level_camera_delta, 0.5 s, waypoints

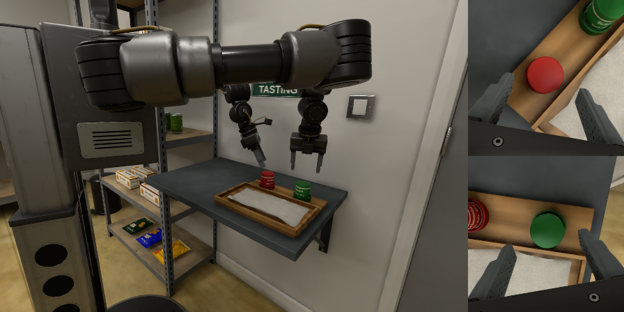R 255 238 723, 9 97 25, 94 0 -33, 72. L 120 252 834, 45 89 -8, -17 0 -99, 72. Base. Camera 377, 1 27 96, 100 -3 0

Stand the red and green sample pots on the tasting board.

R499456498500500500500 L496457501500500501500 B500500500
